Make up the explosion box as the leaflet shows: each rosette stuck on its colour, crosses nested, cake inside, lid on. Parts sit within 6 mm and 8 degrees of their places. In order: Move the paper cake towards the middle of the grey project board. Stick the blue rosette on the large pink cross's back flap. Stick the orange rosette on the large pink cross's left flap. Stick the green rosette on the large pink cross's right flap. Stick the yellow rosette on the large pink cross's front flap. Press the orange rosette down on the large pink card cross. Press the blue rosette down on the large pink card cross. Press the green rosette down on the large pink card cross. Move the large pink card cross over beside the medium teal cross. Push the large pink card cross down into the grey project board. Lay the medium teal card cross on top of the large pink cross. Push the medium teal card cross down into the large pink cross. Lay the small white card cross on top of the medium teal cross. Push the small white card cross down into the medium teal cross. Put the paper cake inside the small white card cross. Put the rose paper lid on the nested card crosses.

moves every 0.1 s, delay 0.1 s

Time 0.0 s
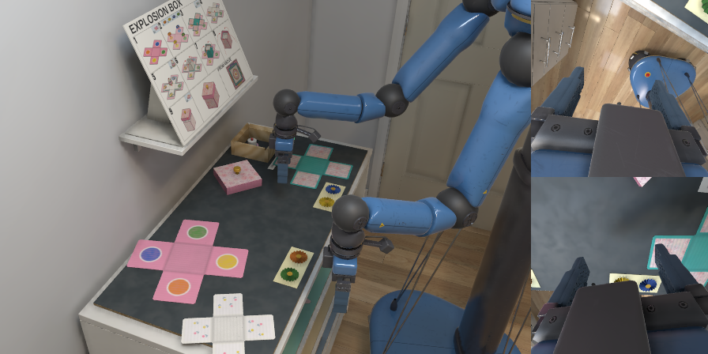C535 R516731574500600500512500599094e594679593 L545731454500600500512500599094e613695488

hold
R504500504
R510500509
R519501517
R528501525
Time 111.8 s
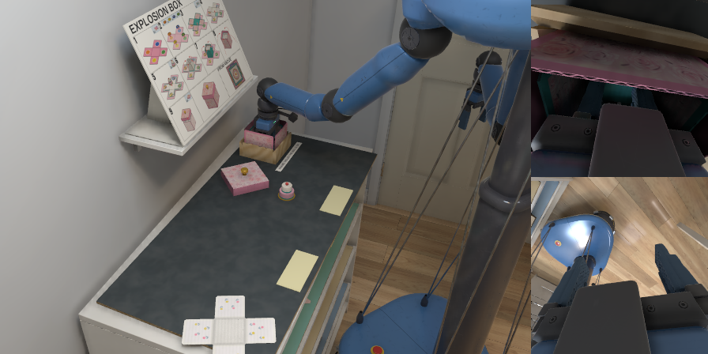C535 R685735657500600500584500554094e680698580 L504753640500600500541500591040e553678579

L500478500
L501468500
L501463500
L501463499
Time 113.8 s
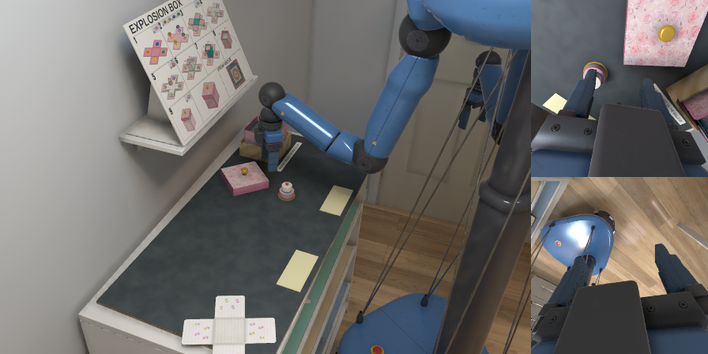C535 R685735657500600500584500554094e680698580 L504730576498600502467498594062e573697542

L489508447499482499500
L489508446499482500505
L489508446499482500500
L489508446499483500500
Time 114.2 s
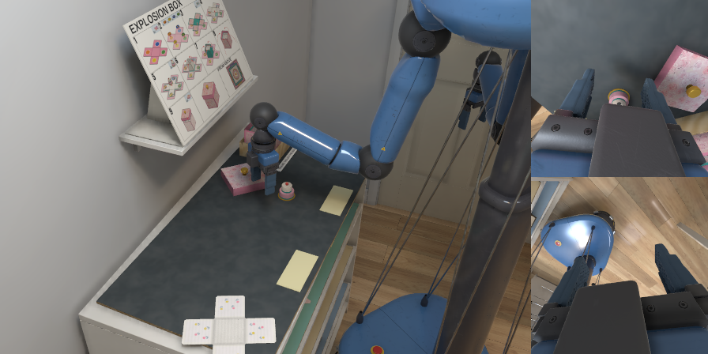C535 R685735657500600500584500554094e680698580 L499734552499600501442499582067e575697537

L488508446499483500500
L488508446499482500505
L488508446499482500500
L488508447499482500500
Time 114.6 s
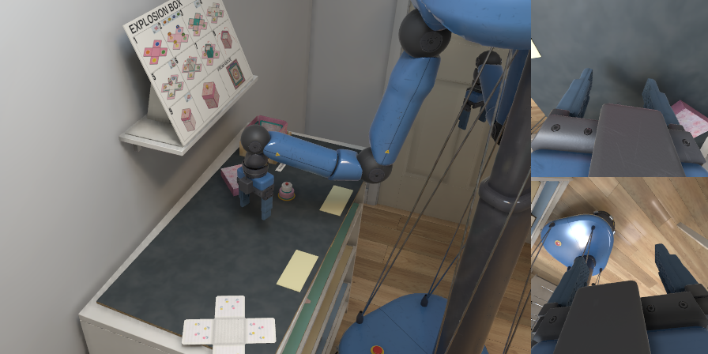C535 R685735657500600500584500554094e680698580 L495737531500600501424499565072e572697534

L488507446499482500500
L488507446500482500505
L488507446500482500500
L488508446499482500503
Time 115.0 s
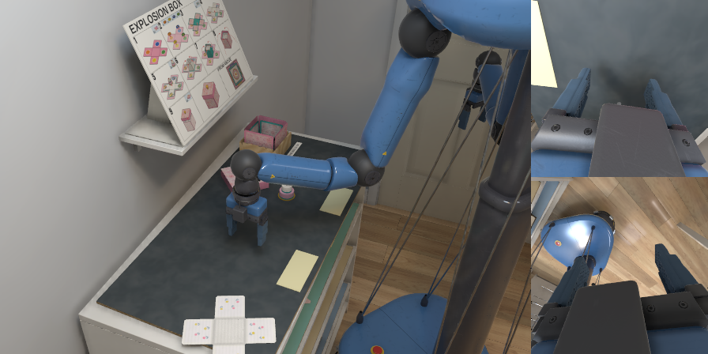C535 R685735657500600500584500554094e680698580 L489741504500600501408500538077e563694525

L488508446499483500500
L488507446499483500500
L489506449499483501500
L490506455499485501503
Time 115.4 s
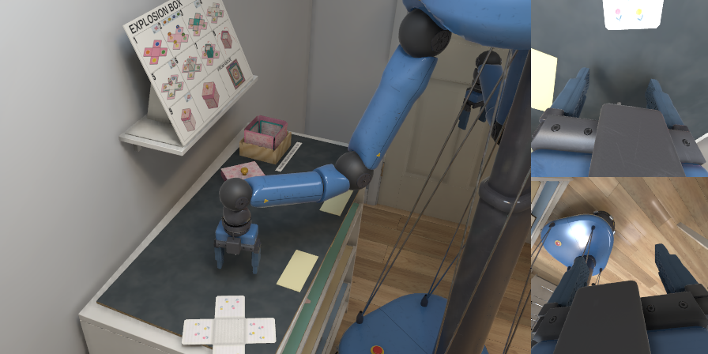C535 R685735657500600500584500554094e680698580 L484745480500600501401500512080e554689515

L492504467499489500500
L495502478500493500500
L497501489
hold
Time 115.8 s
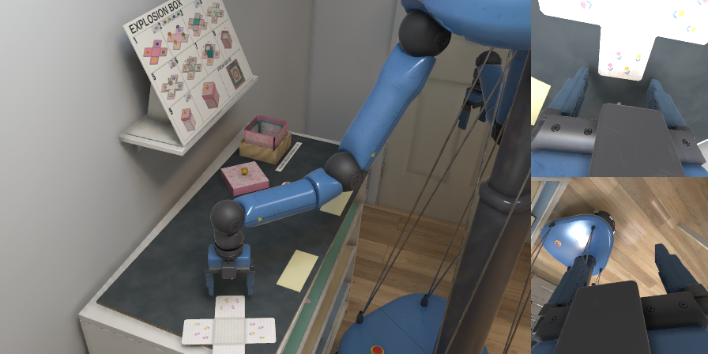C535 R685735657500600500584500554094e680698580 L481747467500600501400500497083e549685509

L500499500499500500500
hold
L500500500
L500504499
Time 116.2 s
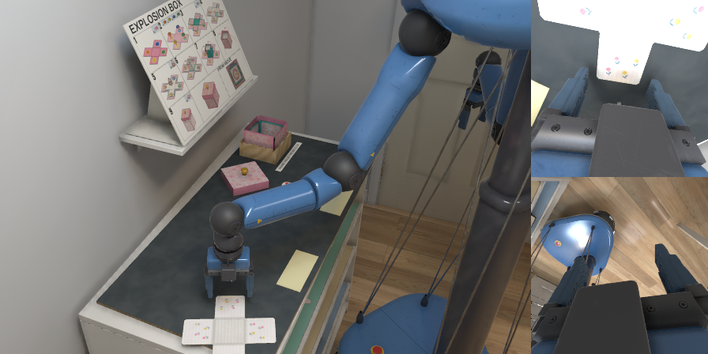C535 R685735657500600500584500554094e680698580 L481746467500600500400500497083e549685509

L500509498
L500512497
L499513497499500500500
L500512498
